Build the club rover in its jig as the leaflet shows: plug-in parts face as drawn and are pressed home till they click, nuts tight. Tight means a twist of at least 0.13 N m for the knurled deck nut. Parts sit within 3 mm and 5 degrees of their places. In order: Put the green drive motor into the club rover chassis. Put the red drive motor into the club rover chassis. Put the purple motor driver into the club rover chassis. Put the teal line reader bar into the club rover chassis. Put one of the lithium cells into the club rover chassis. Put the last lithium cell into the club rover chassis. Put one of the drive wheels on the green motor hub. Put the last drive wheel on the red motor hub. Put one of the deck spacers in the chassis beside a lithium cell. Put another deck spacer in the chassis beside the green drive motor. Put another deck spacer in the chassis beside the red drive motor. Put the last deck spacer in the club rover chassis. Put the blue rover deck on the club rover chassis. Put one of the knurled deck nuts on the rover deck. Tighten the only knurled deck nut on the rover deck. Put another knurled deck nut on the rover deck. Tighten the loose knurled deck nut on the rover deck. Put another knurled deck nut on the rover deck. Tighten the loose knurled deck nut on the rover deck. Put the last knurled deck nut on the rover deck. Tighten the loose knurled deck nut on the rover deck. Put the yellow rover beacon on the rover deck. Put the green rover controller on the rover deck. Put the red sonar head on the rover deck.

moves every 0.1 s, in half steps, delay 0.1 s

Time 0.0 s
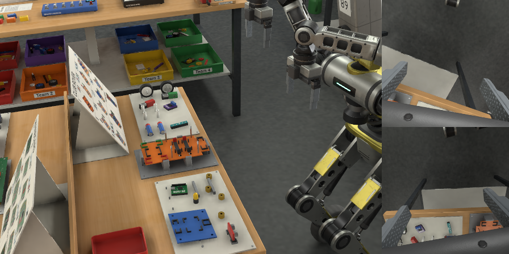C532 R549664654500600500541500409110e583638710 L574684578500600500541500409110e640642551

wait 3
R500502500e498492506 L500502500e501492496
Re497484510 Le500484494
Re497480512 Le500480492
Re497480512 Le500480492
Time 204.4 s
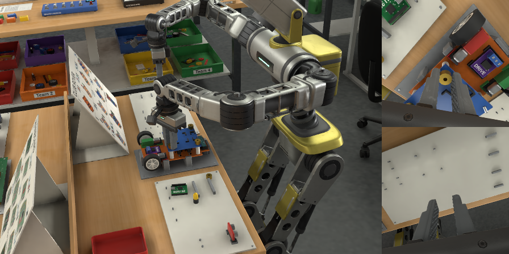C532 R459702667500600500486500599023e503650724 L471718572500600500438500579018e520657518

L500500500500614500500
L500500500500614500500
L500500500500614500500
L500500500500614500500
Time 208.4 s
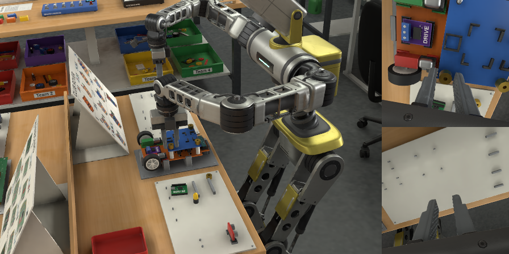C532 R459702667500600500486500599023e503651724 L472718572500600500596500527025e520659518

L500500500500386500500
L500500500500386500500
L500500500500386500500e500492500
L500500500500386500500
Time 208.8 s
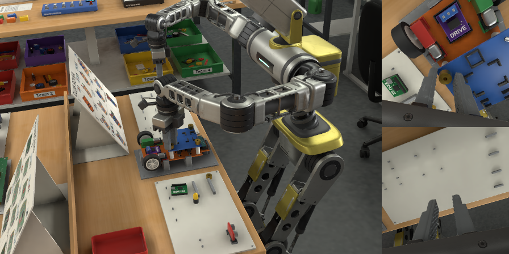C532 R459702667500600500486500599023e503651724 L472718572500600500544500590025e520658518

L500500500500386500500
L500502500500386500500
L500500500500386500500
L500500500500386500500e500492502
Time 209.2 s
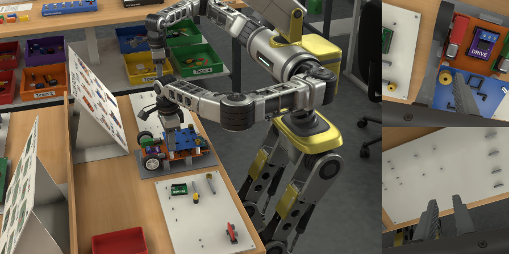C532 R459702667500600500486500599023e503650724 L471718572500600500473500596025e520657518

L500498500500386500500
L500498500500386500500
L500500500500386500500
L500500500500394500500
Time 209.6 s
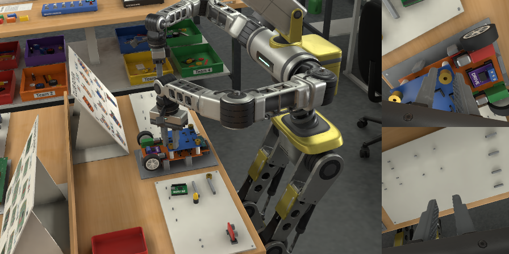C532 R459702667500600500486500599023e503650724 L472717572500600500406500535025e520656518

L500500500500434500500
L500500500500476500500
hold
L500500500500500500487
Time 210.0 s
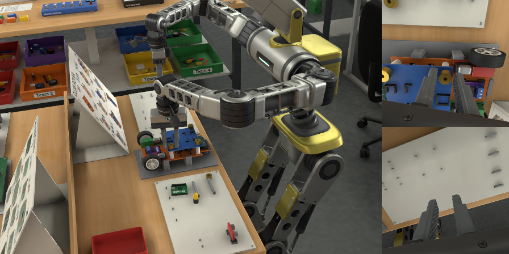C532 R459702667500600500486500599023e503650724 L472718572500600500400500495025e520655518

hold
hold
hold
L500500500500508500493
L500500500500546500504
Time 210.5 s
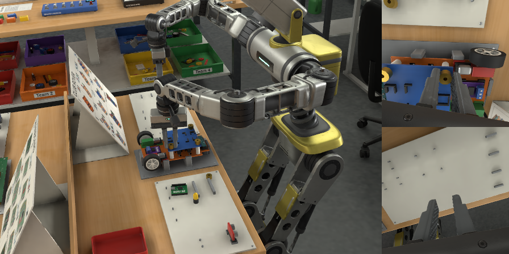C532 R459702667500600500486500599023e503650724 L472718572500600500400500495018e520655518

L500500500500588500500
L500500500500610500500
L500500500500614500500e500500500
L500500500500614500500
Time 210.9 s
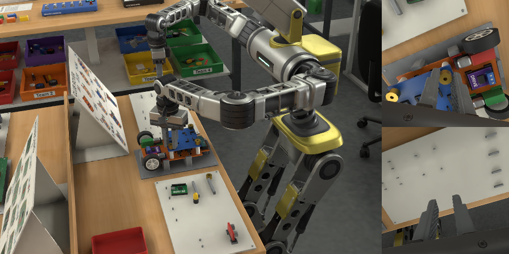C532 R459702667500600500486500599023e503650724 L471718572500600500407500537018e520656518

L500500500500614500500
L500500500500614500500
L500500500500614500500
L502500500498614500500
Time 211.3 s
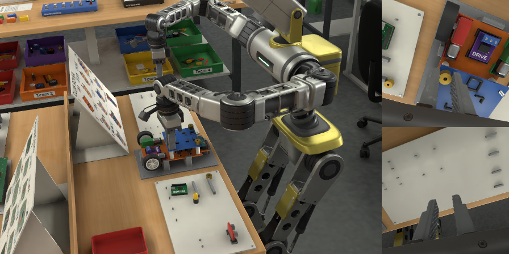C532 R459702667500600500486500599023e503650724 L471718572500600500466500594018e520657518

L502500500498614500500
L500500500500614500500
L500500500500614500500
L500500500500614500500
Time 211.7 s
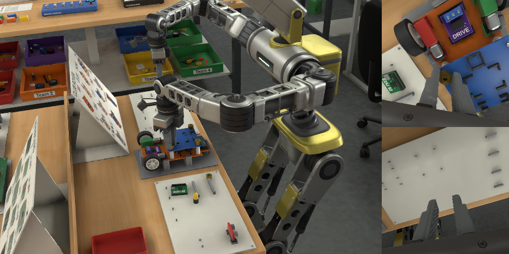C532 R459702667500600500486500599023e503650724 L472718572500600500556500583018e520658518

L500500500500614500500
L500500500500614500500
L500500500500614500500e500498500
L500500500500614500500
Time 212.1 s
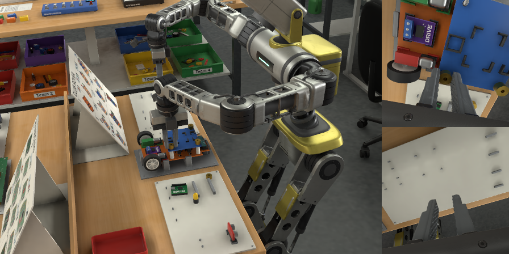C532 R459702667500600500486500599023e503650724 L472718572500600500597500524018e520659518

L500500500500614500500
L500500500500614500500
L500500500500614500500
L498500500500614500500
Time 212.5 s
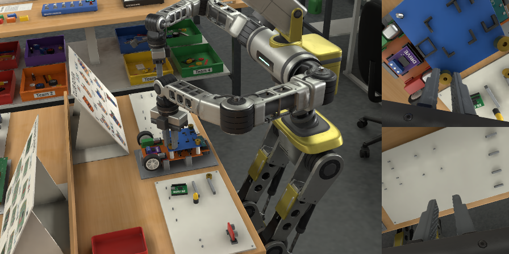C532 R459702667500600500486500599023e503650724 L472718572500600500577500436018e520659518

L498500500500614500500
L498500500500614500500
L500500500500614500500
L500500500500614500500
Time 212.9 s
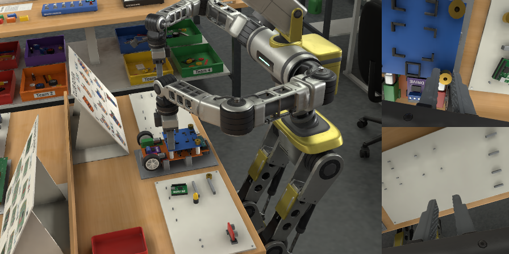C532 R459702667500600500486500599023e503650724 L472718572500600500504500400018e520660518

L500500500500606500500
L500500500500568500500
hold
hold
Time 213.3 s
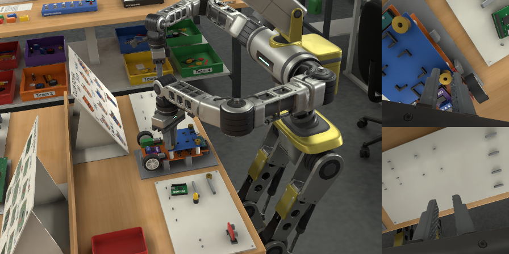C532 R459702667500600500486500599023e503650724 L472718572500600500439500421018e520661518

hold
L500500500500500500510
L500500500500500500507
hold
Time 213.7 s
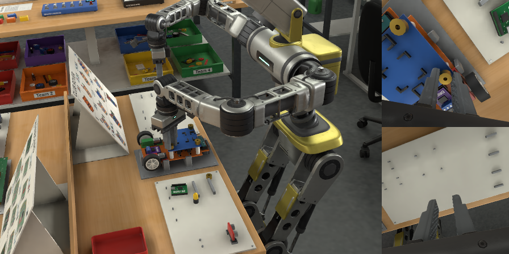C532 R459702667500600500486500599023e503650724 L472718572500600500437500422028e520661518

hold
L500500500500476500500
L500500500500436500500
L500500500500406500500e500490502
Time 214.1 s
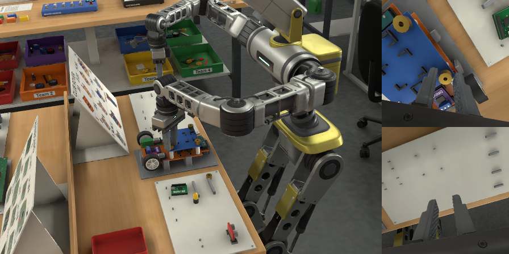C532 R459702667500600500486500599023e503650724 L472718572500600500448500415025e520661518

L500500500500394500500
L500498500500392500500
L500498500500392500500
L500502500500394500500
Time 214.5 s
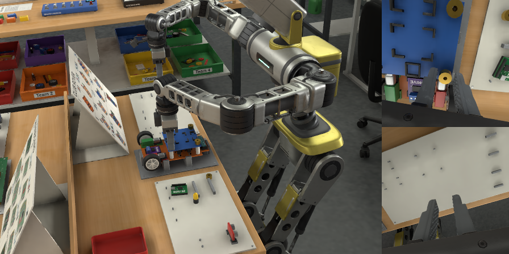C532 R459702667500600500486500599023e503651724 L472717572500600500522500402025e520659518

L500502502500394500500
L500500500500392500500
L500498500500392500500
L500500500500394500500
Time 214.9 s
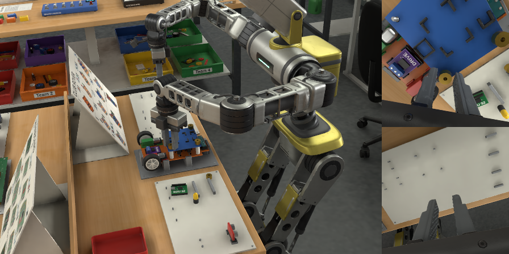C532 R459702667500600500486500599023e503651724 L472718572500600500584500446025e520659518

L500500500500394500500
L500500500500394500500
L500500500500392500500
L500500500500392500500
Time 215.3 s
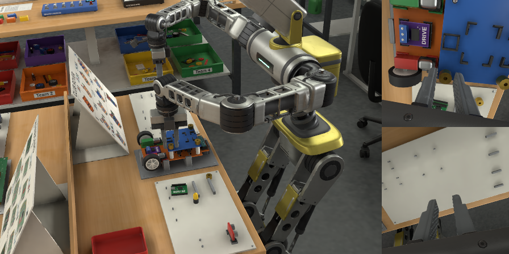C532 R459702667500600500486500599023e503651724 L472718572500600500599500512025e520659518

L500500500500394500500
L500500500500394500500
L500500500500394500500
L500500500500392500500
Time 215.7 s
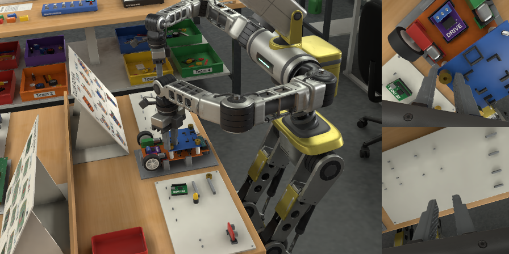C532 R459702667500600500486500599023e503651724 L471718572500600500562500579025e520658518

L500500500500392500500
L500500500498394500500e500486502
L500500500498394500500
L500498500500392500500
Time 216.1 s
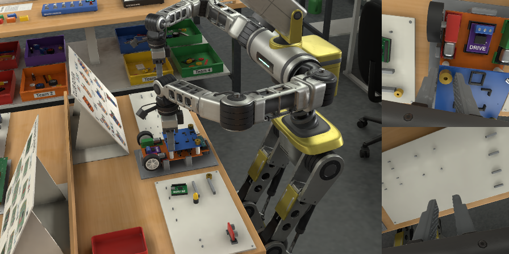C532 R459702667500600500486500599023e503651724 L471718572500600500479500598025e520657518

L500500500500392500500
L500500500500416500500
L500500500500460500500
L500500500500490500500
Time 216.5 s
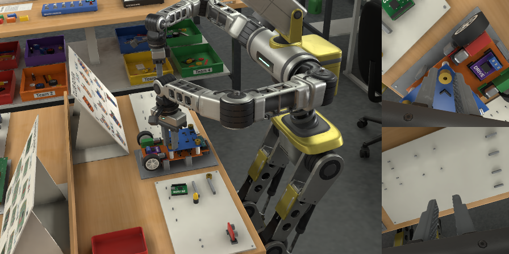C532 R459702667500600500486500599023e503650724 L471717572500600500425500566025e520656519

hold
L500500500500500500487
hold
hold
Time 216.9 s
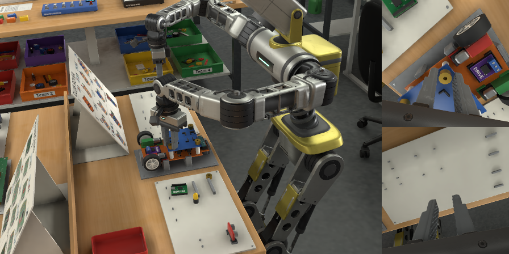C532 R459702667500600500486500599023e503650724 L471717572500600500422500562018e520656519

hold
L500500500500524500500
L500500500500564500493
L500500500500592500504
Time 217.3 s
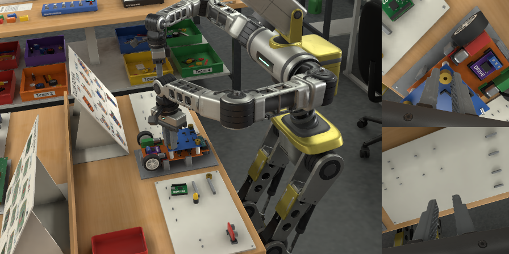C532 R459702667500600500486500599023e503650724 L471717572500600500431500572018e520656519

L500500500500600500500
L500500500500602500500
L500500500500602500500
L500500500500602500500
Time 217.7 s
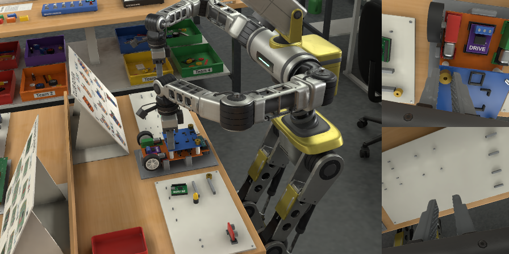C532 R459702667500600500486500599023e503650724 L471717572500600500497500600018e520657518

L500500500500602500500
L500500500500602500500
L500500500500602500500
L500500500500604500500
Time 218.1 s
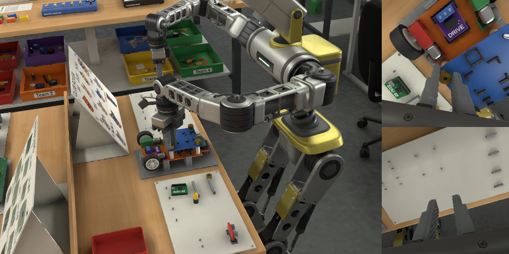C532 R459702667500600500486500599023e503650724 L471718572500600500566500576018e520658518

L500500500500604500500
L500500500500602500500e500498500
L500500500500602500500
L500500500500604500500
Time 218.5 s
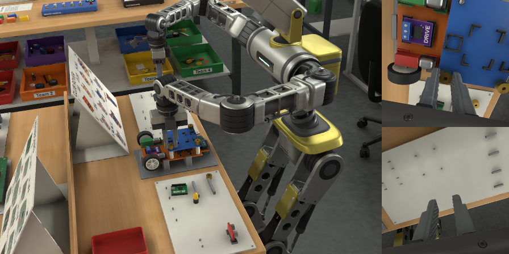C532 R459702667500600500486500599023e503650724 L471718572500600500599500510018e519659518

L500500500500604500500
L500500500500602500500
L500500500500602500500
L500500500500604500500
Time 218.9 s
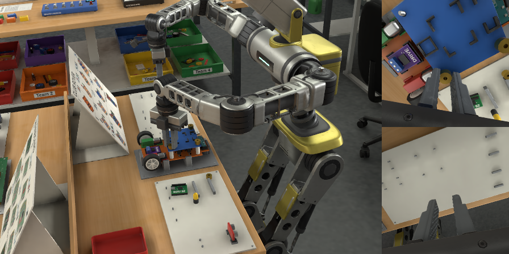C532 R459702667500600500486500599023e503650724 L471718572500600500580500440017e520659518

L500500500500604500500
L502500500500582500500
L502500500500542500500
hold
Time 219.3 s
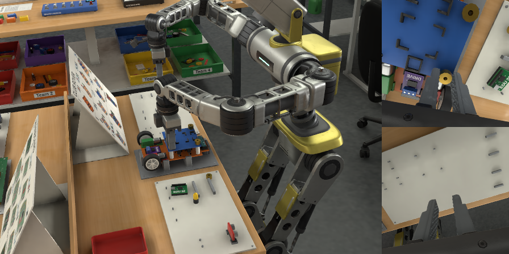C532 R459702667500600500486500599023e503650724 L472718572500600500528500404018e520660518

hold
L500500500500528500500
L500500500500552500500
L498500500500542500500
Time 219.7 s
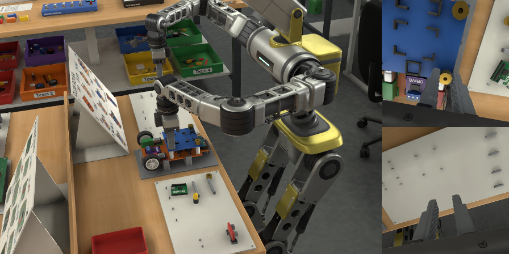C532 R459702667500600500486500599023e503650724 L472718572500600500519500402018e520660518

hold
hold
hold
L500500500500530500500
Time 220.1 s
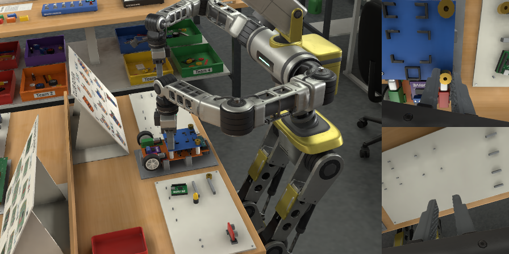C532 R459702667500600500486500599023e503650724 L472718572500600500501500400017e520660518

L500500500500554500500
L500500500500542500500
hold
hold
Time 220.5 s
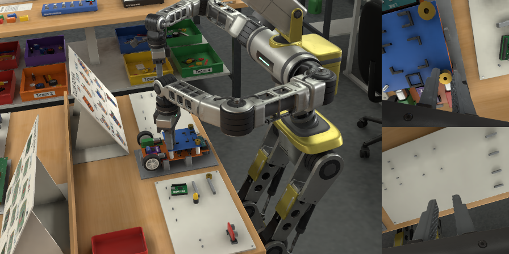C532 R459702667500600500486500599023e503650724 L472718572500600500475500403018e520661518

hold
L500500500500502500511
hold
hold
hold
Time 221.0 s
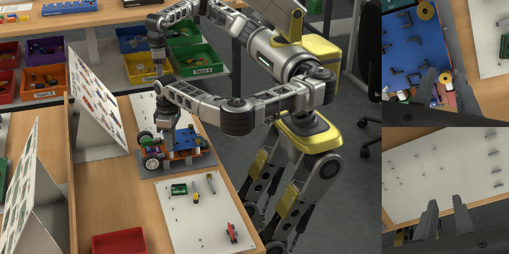C532 R459702667500600500486500599023e503650724 L472718572500600500474500403029e520661518

L500494500
L500480500500498500500
L510470492500484500500
L529472482500458500500
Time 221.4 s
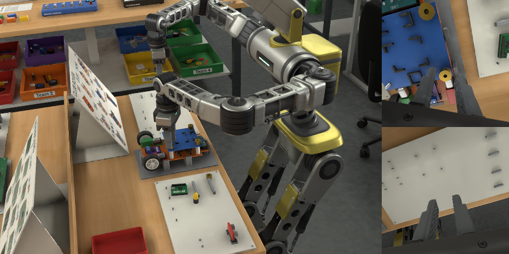C532 R459702667500600500486500599023e503650724 L472715572500600500476500403029e520660518

L541484473500440500500e529482464
L546500470500430500500
L548514470500428498500
L548520470500428498500
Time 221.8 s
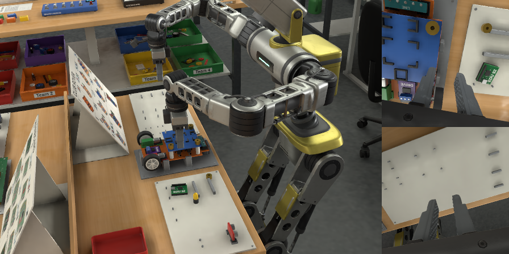C532 R459702667500600500486500599023e503650724 L480713566500600500520500402029e525657511

L548522470500428500506
L548524470500428500500
L546528470500430500500
L544530471500432498500
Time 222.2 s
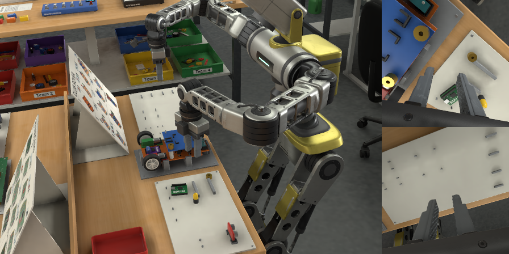C532 R459702667500600500486500599023e503650724 L490718560499600500567500426035e533659503

L541534473500436498500
L541542475500438500500
L534544479500450500500e529514482
L519538488500470500500
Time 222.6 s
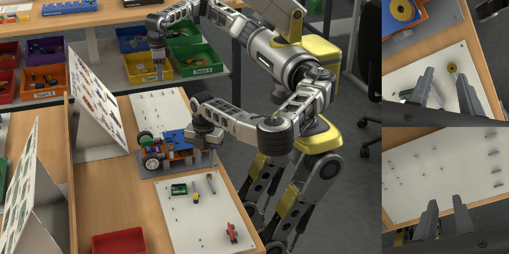C532 R459702667500600500486500599023e503650724 L499726554500600500593500464035e541662497

L507526496500488500500
L502514499500496500500
hold
hold
